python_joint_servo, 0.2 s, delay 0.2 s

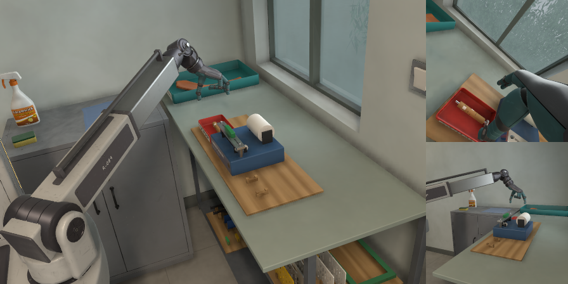R joints -46 102 286 -28 -78 49, 676 552 181, -1 0 -100, 100 -5 -1, 93, tips 15 -10 122, 23 104 119, 7 105 123, -9 31 78, -18 32 70. Torso joints 620. Camera 218 -816 787, 26 83 -49, 93 -36 -11
arm.servo_j([-0.809, 1.785, 0.286, -0.481, -1.359, 0.854])
arm.gripper.move(0.093)
arm.move_thumb(0.015, -0.010, 0.122)
arm.move_index(0.023, 0.104, 0.119)
arm.move_middle(0.007, 0.105, 0.123)
arm.move_ring(-0.009, 0.031, 0.078)
arm.move_little(-0.018, 0.032, 0.070)
torso.move(0.620)

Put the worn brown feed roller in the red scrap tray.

finish()
